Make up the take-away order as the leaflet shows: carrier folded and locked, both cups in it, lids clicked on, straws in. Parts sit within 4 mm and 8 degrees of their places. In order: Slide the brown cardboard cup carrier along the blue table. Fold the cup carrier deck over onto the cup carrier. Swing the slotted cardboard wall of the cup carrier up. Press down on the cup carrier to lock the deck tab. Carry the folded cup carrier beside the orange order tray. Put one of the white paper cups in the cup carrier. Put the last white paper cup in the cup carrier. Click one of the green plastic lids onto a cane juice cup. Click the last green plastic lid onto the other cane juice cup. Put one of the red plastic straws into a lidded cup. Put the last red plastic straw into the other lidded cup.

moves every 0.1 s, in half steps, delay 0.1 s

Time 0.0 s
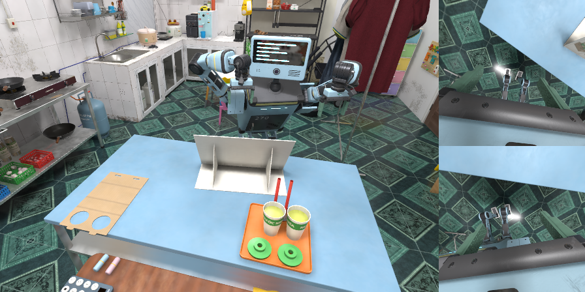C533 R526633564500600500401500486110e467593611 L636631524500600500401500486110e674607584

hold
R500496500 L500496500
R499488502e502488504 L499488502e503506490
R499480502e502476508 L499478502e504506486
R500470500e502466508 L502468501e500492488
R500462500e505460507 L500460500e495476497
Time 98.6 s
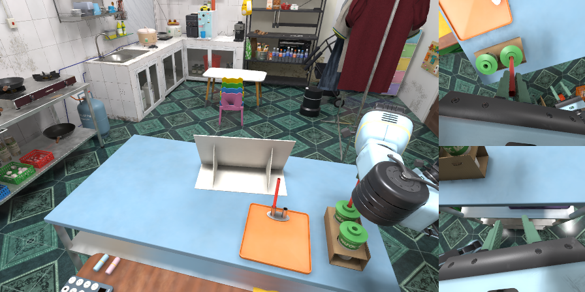C533 R678678432433574501501500600040e789659426 L613631404500600501570500571011e579582335

L500574500e496524500
L500580500e496524500
L498576499
L500560500
L500544500
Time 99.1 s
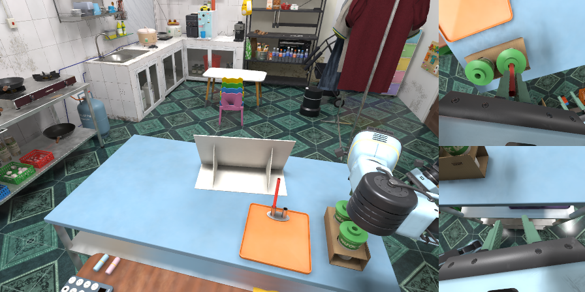C533 R678678432433574501501500600040e789659426 L613650404500600500570500571011e578590335

L500532500
L500524500502500501519
L500512500
hold
L500500500
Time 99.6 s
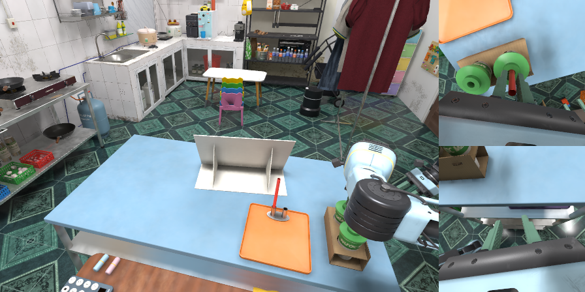C533 R678678432433574501501500600040e789659426 L613659404499600501570500571026e578593336

hold
hold
L500478500
L498454499
L492430502
L478420506498500499505e503464495
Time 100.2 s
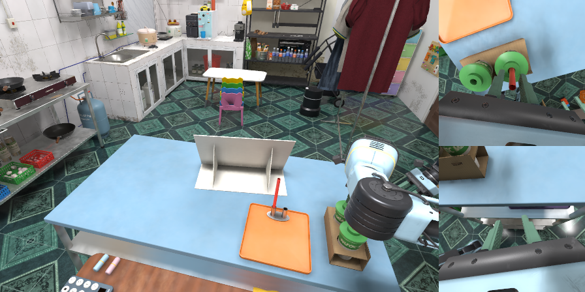C533 R678678432433574501501500600040e789659426 L613654404499600501570500571030e578592335

L450436515
L420466523
L403488527
L398498529
L400502530
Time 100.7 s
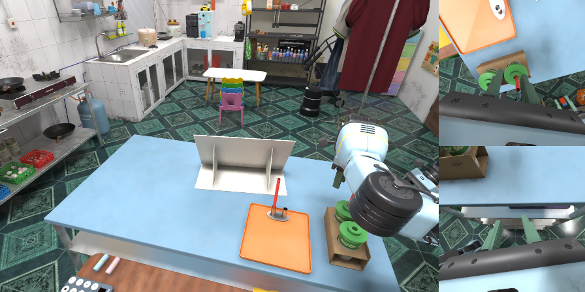C533 R678678432433574501501500600040e789659426 L597640408500600500570500571035e578587333

L400502530
L400502530e508498526
L400502530e511496532
L402500529
L412504525
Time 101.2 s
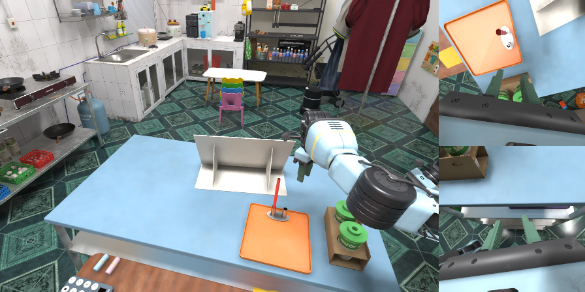C533 R678677432433574501501500600040e789659426 L569640415501600500570499571035e580588339

L434500522
L457502514
L480500507
L494500503
L499500502
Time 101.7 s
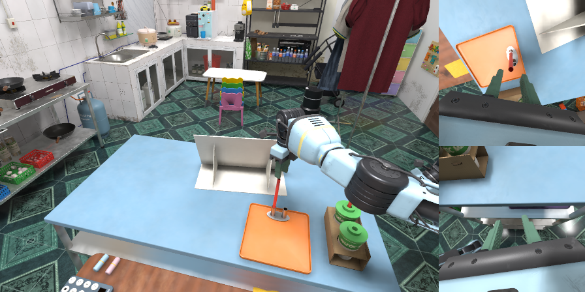C533 R678678432433574501501500600040e789659426 L553641419501600500570500571035e583589349

hold
L500504500
L497516501
L493532500
L495550501
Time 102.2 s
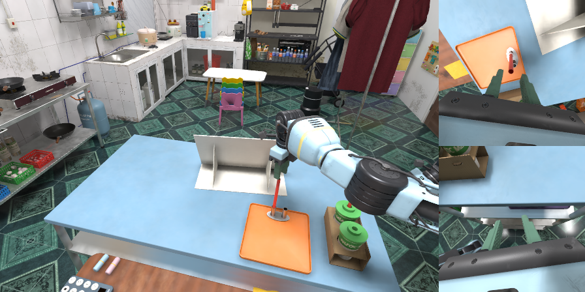C533 R678678432433574501501500600040e789659426 L553643420500600500570500571035e583590349

L498560503
L499554502
L500540500
L500530500e500506500
L500524500
